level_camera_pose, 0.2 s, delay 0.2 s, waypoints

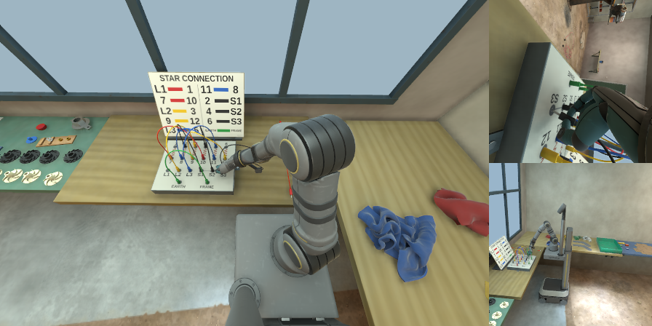R -99 598 369, -42 72 56, -80 0 -60, 3, tips 15 26 91, 16 45 92, 6 38 53. Base. Head 0 57. Camera 664, 0 84 54, 100 0 0
R475650342458572556420500440003t500500500i500500500m500500500 B500500500 E500500

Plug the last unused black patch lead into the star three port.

R475650342458572555420500440000t500504498i501493496 B500499500 E499500
